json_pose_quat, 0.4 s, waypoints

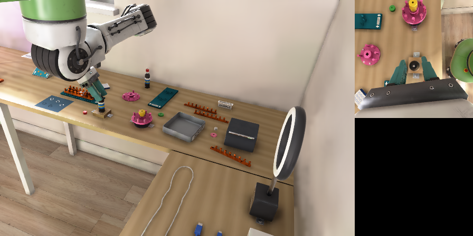R 608 263 96, 26 -45 -85, -87 -50 0, 41. Base. Camera 7 -635 684, 66 51 -55, 64 -76 7
{"arm": {"position": [0.608, 0.263, 0.096], "rotation": [0.135, 0.833, -0.481, 0.237], "gripper": 0.041}, "base": [0.000, 0.000, 0.000]}

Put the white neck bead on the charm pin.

{"arm": {"position": [0.613, 0.255, 0.160], "rotation": [0.135, 0.834, -0.480, 0.237]}}
